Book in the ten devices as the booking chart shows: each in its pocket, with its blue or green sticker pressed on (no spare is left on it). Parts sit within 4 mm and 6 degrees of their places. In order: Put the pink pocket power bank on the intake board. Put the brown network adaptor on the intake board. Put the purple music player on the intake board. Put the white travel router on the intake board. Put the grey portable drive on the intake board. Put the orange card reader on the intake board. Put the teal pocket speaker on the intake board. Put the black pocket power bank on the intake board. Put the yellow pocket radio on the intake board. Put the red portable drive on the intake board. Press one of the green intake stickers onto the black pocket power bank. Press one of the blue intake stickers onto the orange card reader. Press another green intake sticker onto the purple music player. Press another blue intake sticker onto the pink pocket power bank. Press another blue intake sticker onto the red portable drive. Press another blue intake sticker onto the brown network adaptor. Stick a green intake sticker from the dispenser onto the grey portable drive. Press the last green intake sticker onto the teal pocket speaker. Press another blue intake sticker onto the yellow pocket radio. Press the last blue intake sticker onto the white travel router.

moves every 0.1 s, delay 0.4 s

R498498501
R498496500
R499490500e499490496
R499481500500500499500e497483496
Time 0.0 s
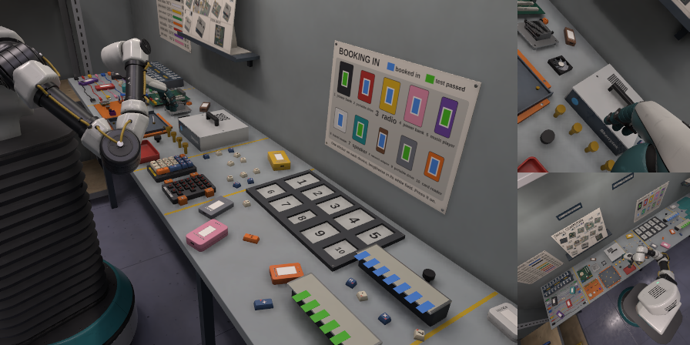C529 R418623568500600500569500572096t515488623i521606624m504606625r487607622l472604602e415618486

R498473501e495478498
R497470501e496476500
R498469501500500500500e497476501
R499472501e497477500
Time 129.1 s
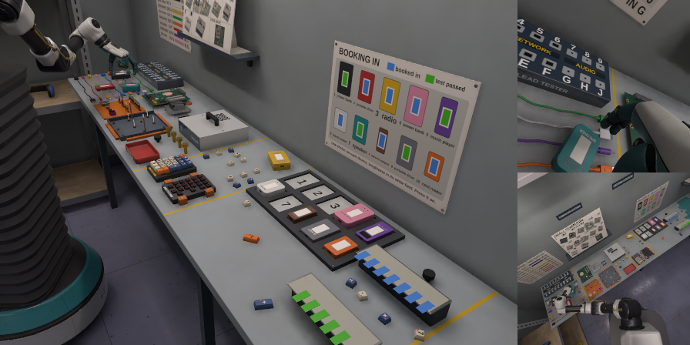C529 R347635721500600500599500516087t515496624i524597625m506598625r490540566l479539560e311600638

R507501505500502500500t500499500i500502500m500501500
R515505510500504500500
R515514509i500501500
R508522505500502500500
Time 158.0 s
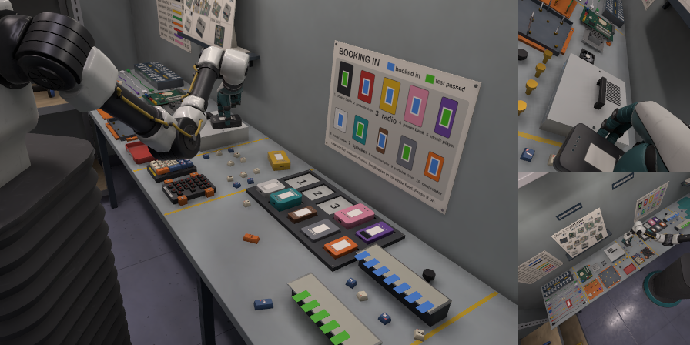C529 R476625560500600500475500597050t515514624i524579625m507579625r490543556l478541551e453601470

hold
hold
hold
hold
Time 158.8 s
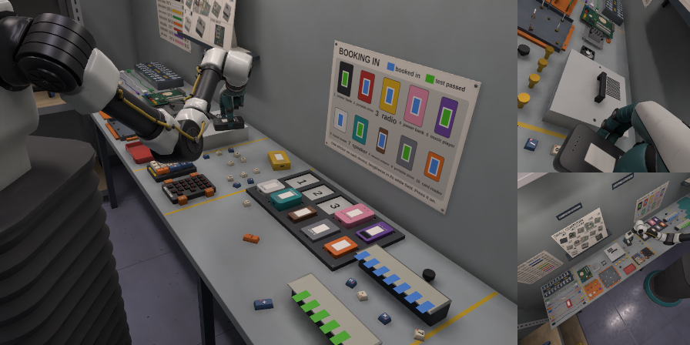C529 R478625557500600500476500597050t515514624i524579625m507579625r490543556l478541551e455601466

R525502477500496500500
R539505466500494500500
R543505462500493500500
R546506460500493500500
R545506460500493500500
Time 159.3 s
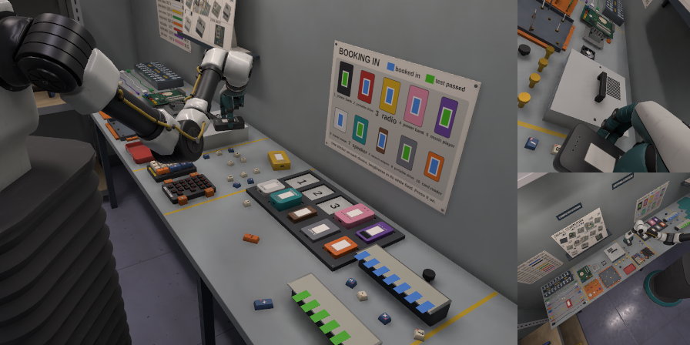C529 R479625556500600500475500597050t515514624i524579625m507579625r490543556l478541551e456601465

R545506461500493500500
R545506461500493500500t504534492
R545505460500493500500
R545506460500493500500
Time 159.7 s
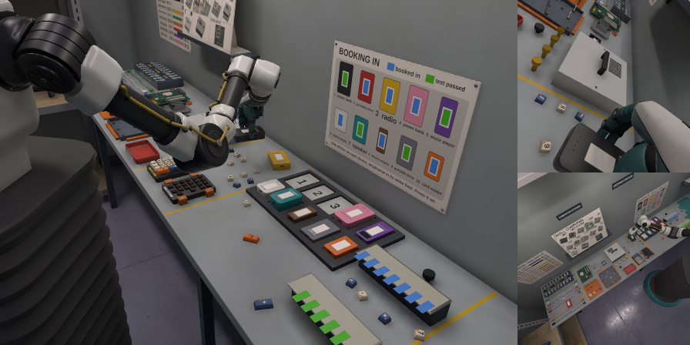C529 R496628542500600500466500594050t515514624i524579625m507579625r490543556l478541551e472598451

R544508461500493500500
R540511464500493500500
R528517475500495499500
R514521486
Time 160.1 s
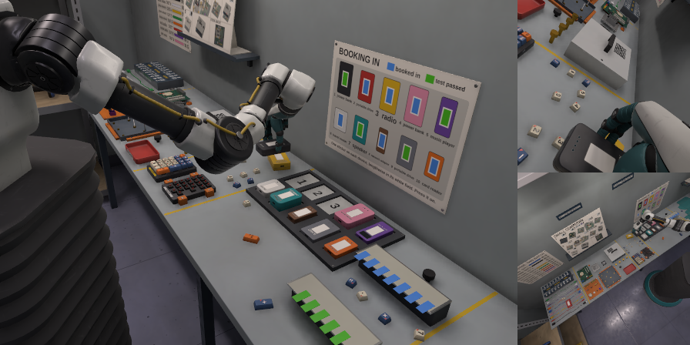C529 R515632527500600500457500590050t515514624i524579625m507579625r490543556l478541551e484590440

R503516494
hold
hold
R498497499500500500500
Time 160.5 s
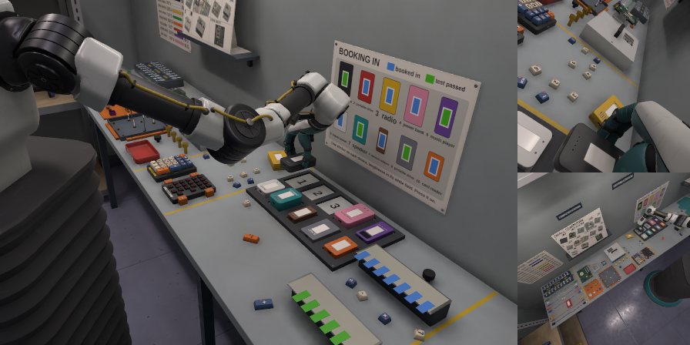C529 R531637514500600500449500586050t516514625i524578625m507579625r490543556l478541551e489583439

hold
hold
hold
B502499500
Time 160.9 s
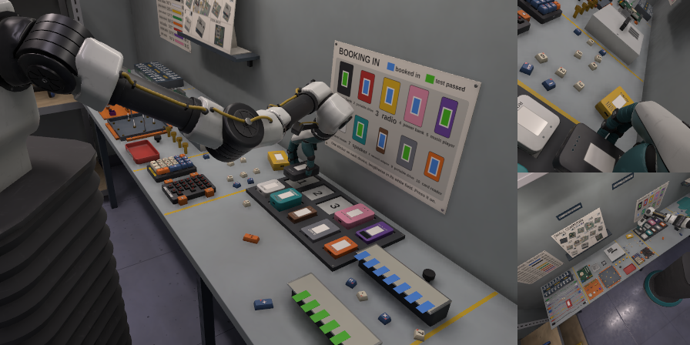C529 R533642513500600500449500586050t516514625i524578625m507579625r490543556l478541551e488584441

B508496500
B513494500
B512494500
hold
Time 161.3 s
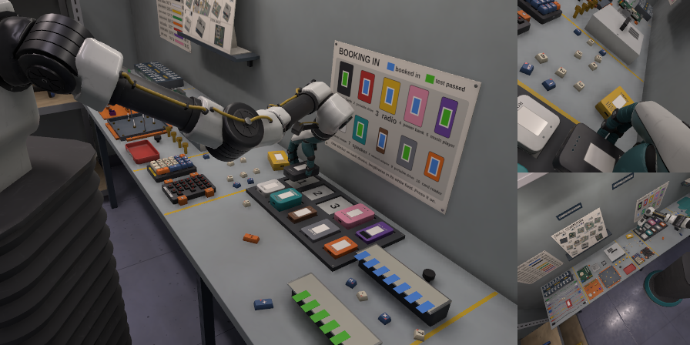C529 R533642513500600500449500586050t516514625i524578625m507579625r490543556l478541551e488584441

hold
Rt502534491i498482497m500484496
hold
hold
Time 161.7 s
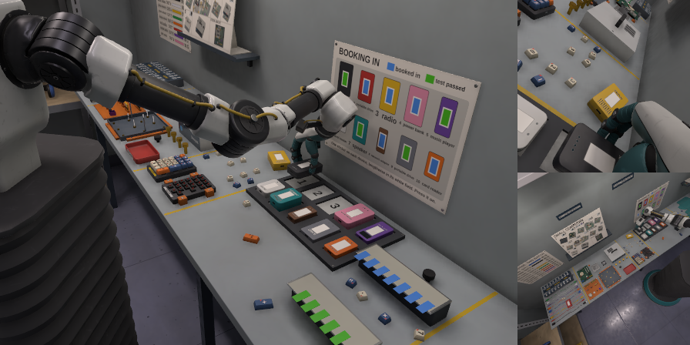C529 R536643518500600500449500586050t516514625i524578625m507579625r490543556l478541551e491584445

hold
hold
hold
hold
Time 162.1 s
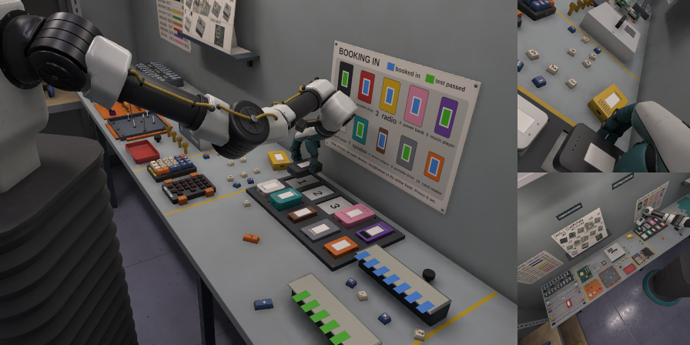C529 R535641516500600500449500586050t515514624i523579625m507579625r490543556l478541551e491584444

hold
hold
R497498498506499501500
R496499498511499501500
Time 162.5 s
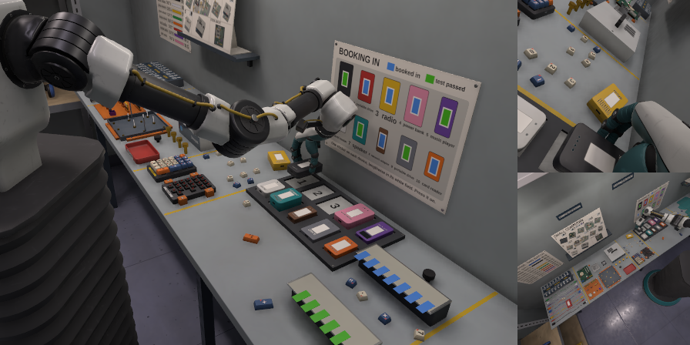C529 R536642517500600500449500586050t515514624i523579625m507579625r490543556l478541551e491584445

R497503497513499501500
R497507497510499501500
R498509498506500501500
R498508499
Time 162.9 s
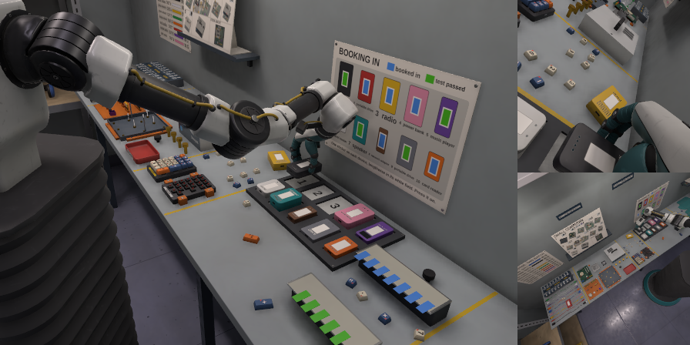C529 R535642517499600505448496585050t515514624i523579625m507579625r490543556l478541551e491584444

R498506500
R497505499
R498502498
R498500497
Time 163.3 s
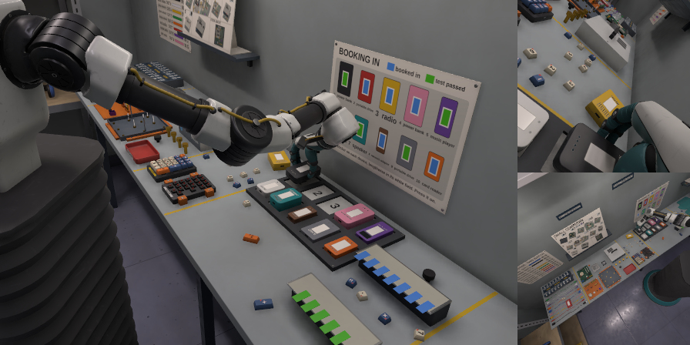C529 R535646517498599516448485584050t515514624i523579625m507579625r490543556l478541551e492584439

R498498496
R498498495500500501500
R499498496499500502500
R499499497498500503500
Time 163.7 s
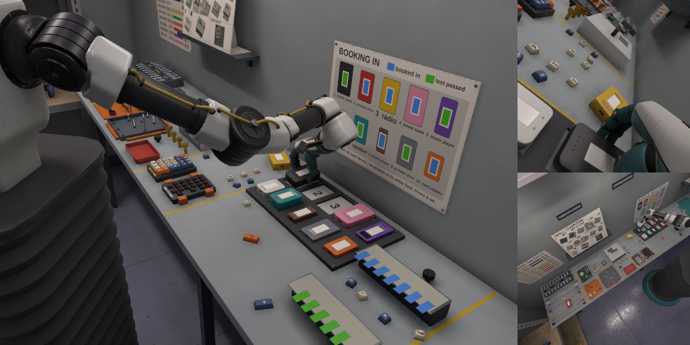C529 R535648517498599516448485584050t515514624i523579625m507579625r490543556l478541551e492585440

R499499499496500502500
R498500500495499501500
R497500501493499499500
R497500502492500497500
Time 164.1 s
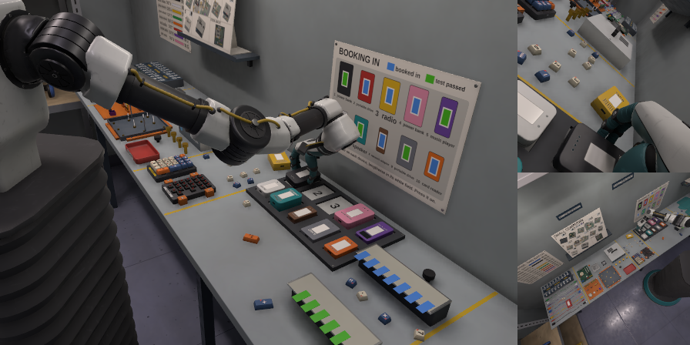C529 R535649516496599516448484584050t515514624i523579625m507579625r490543556l478541551e492585440

R497499502492500495500
R497498502494500496500
R497497501
R497497500499500499500
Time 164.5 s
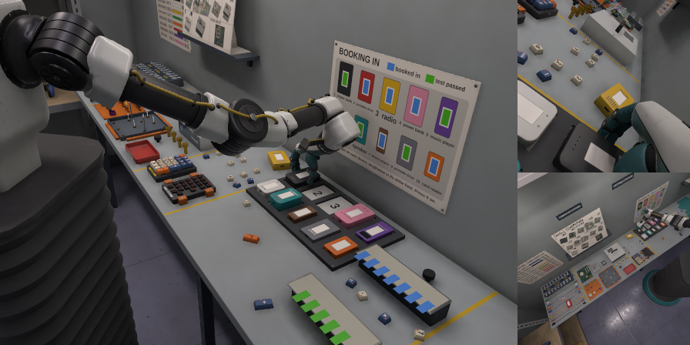C529 R535650516495600508448491585050t515514624i523579625m507579625r490543556l478541551e490584447

hold
hold
hold
hold
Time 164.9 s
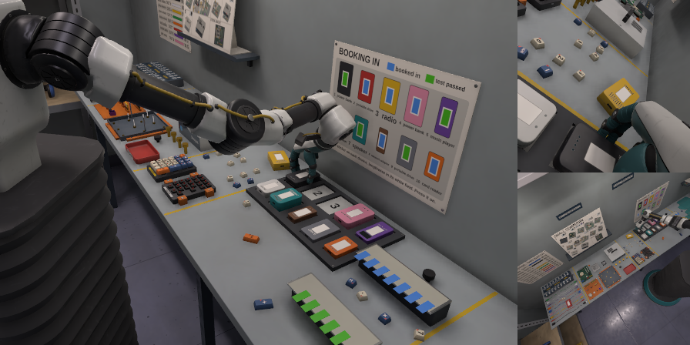C529 R535651517499600501448499585050t515514624i523579625m507579625r490543556l478541551e489585450

hold
R497497498
R496497498
hold
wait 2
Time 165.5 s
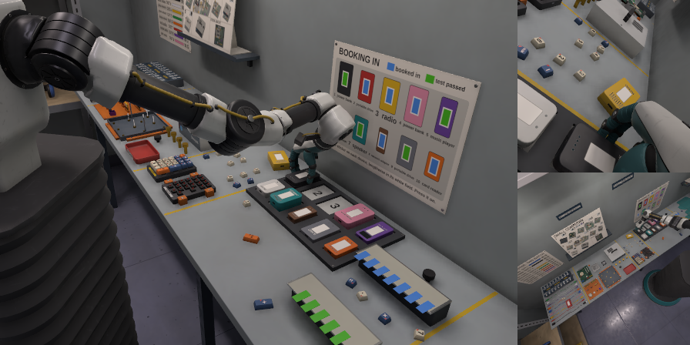C529 R535651517499600501448499585050t515514624i523579625m507579625r490543556l478541551e489585450

R498498499t501518497i499491499m499491498
Rt501500500i500500501m500499500
Rt500498500i500502500m500502500
Rt500496500i500504500m501504500
Rt500490499i500510499m500510499r500499502l500499501
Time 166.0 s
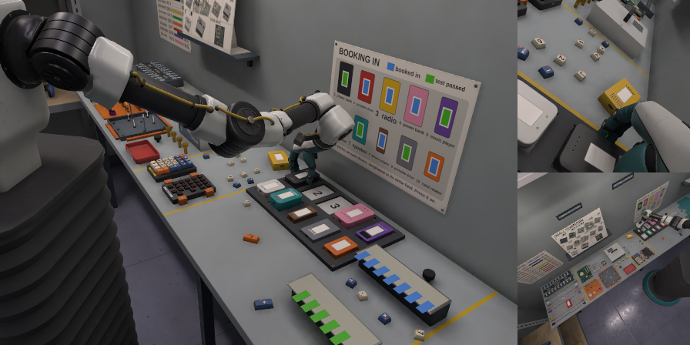C529 R534651517499600501448499585050t515514624i523579625m507579625r490543556l478541551e489585449

Rt500483499i500516499m500516499r500497503l500498505
Rt500488500i500511500m499511500r500498506
Rt500495500r500499504
Rr500500503l501500502
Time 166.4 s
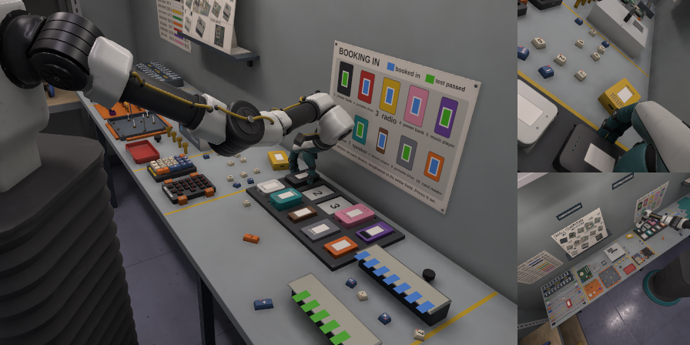C529 R534651517499600501448499585056t515511624i523581626m507581626r490543556l478541551e489585449

Rt500502500r500500502l501500502
R498490499r500500502
R498477499r500500502l500500502
R495465503500502499500r500500502l500500502
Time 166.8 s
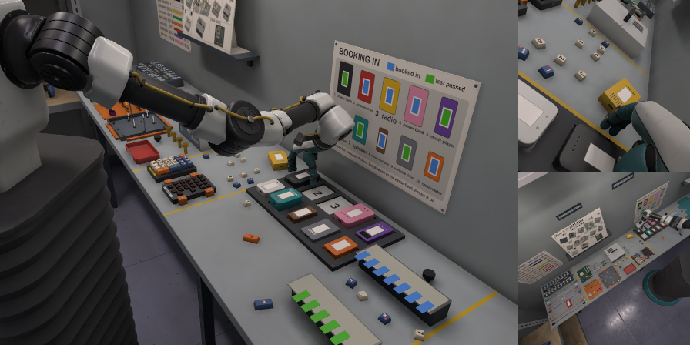C529 R534651517499600501448499585084t515497624i523595625m506595625r490540561l478539556e489585449

R491460510499504499500r500500502
R484465522499508500500r500500502
R479478536500512500500
R474491545500515500500
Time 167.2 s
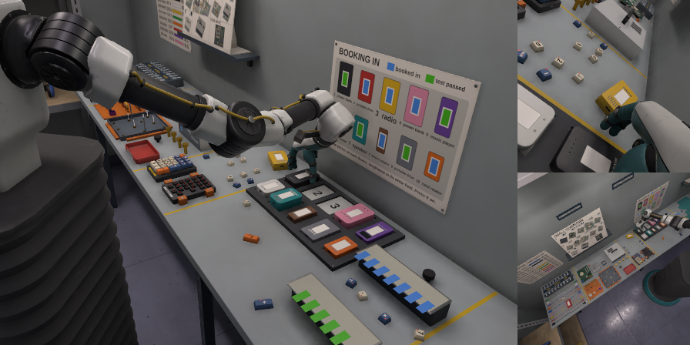C529 R534647517499600501448499585082t515498624i523595626m506595625r490540563l479539558e490585447

R473497549500517500500
R475498546500516500500
R479498538501513500500
R485497525501509499500
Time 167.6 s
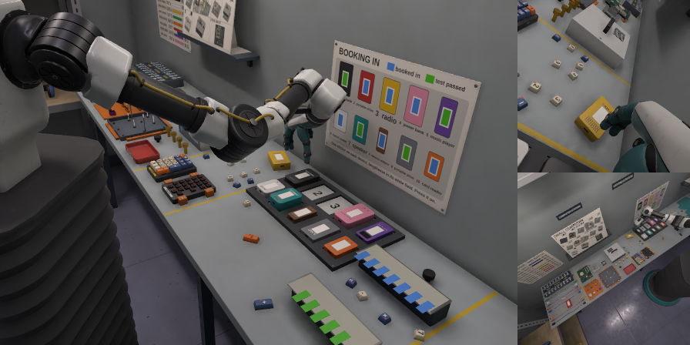C529 R529635525500600500457500590082t515498624i523595626m506595625r490540566l478539559e490586445

R492498511
hold
R499498499500500500500
hold
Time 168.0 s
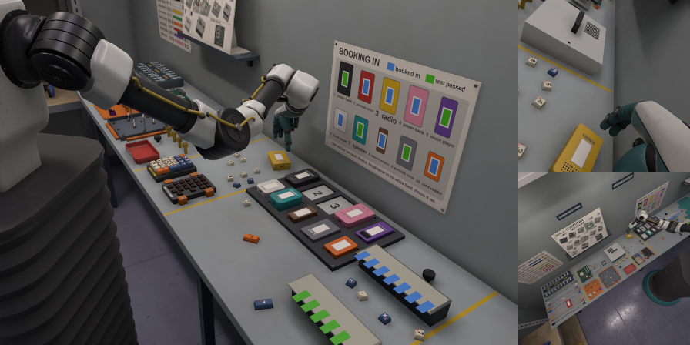C529 R520635543500600500476500597082t515498624i523595626m506595625r490540566l478539559e480591456

hold
hold
hold
R499498498
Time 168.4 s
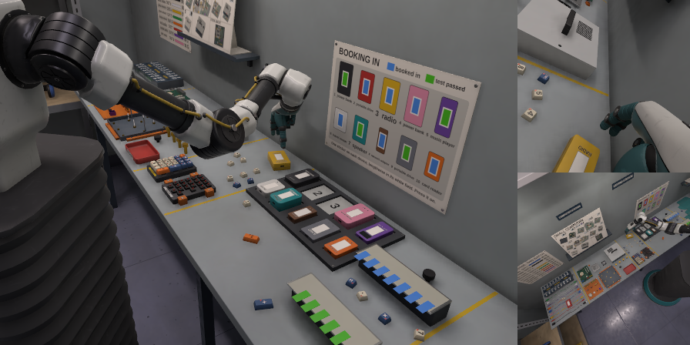C529 R518635546500600500481500598082t515498624i523595626m506595625r490540566l478539559e478592459

R500499498
hold
hold
hold
R499501500t500494501i500505500m500505500
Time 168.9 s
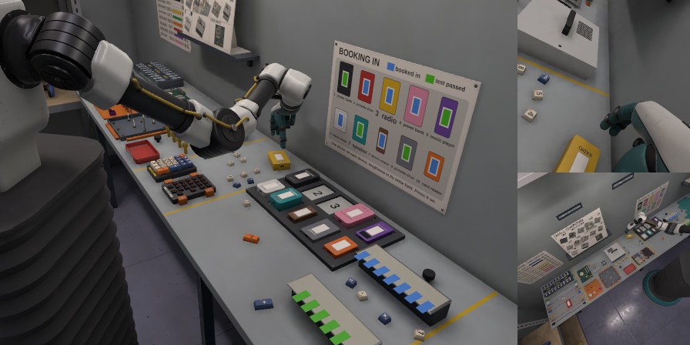C529 R518635546500600500480500598082t515498624i523595626m506595625r490540566l478539559e478592459

R499504500t500492500i500506500m500509500
R498506500i500506500
R498507500i500504499
R499512499500499500500m500501500
R499517500
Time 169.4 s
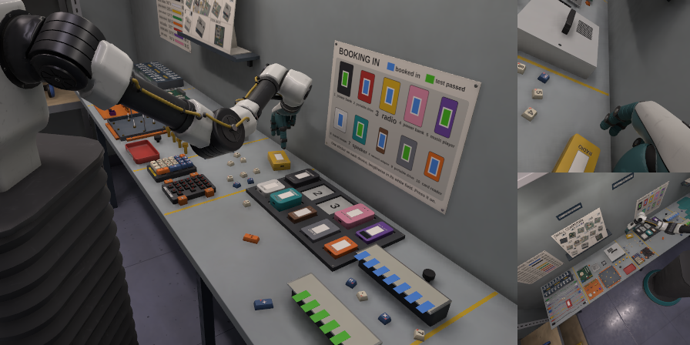C529 R518635546500600500480500598085t515497625i523597626m506596626r490540566l478539559e478592459

R499523500
R498526499
R498522499
R499515499
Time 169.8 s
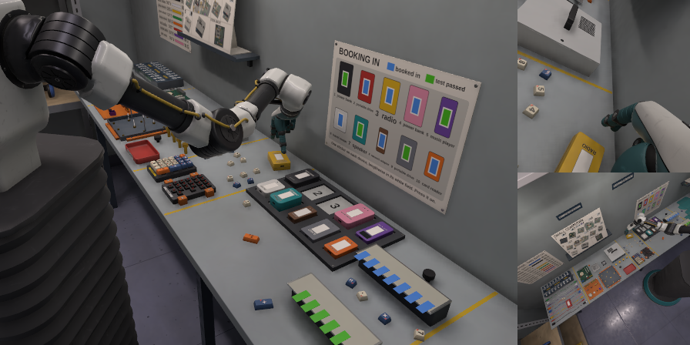C529 R518639547500600500480500598096t515491624i523601626m506604625r490540566l478539559e477593460

R499506499
hold
hold
R499498499
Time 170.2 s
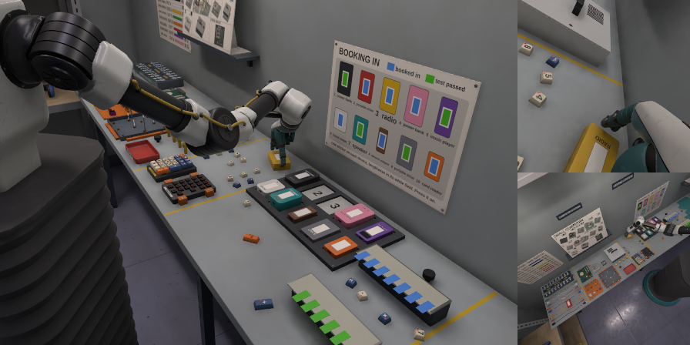C529 R518649547500600500479500598096t515491624i523600626m506604626r490540566l478539559e475593462

hold
hold
R498498499t500506501i500499500m500496500
hold
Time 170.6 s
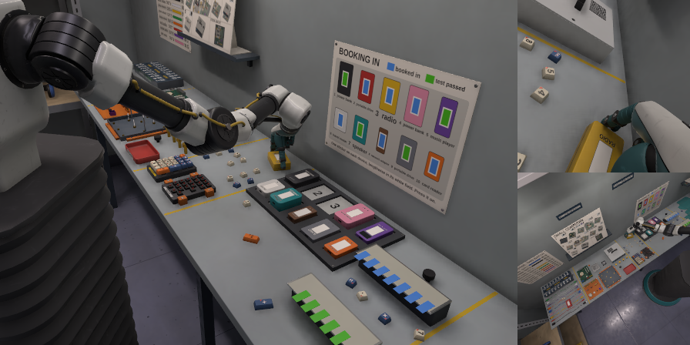C529 R518652547500600500479500598096t515491624i523600626m506604626r490540566l478539559e475593463

Rt500505500i501500499m500496500
Rt500499500i501506498m500495500
hold
Rm500495500
Rm500495500
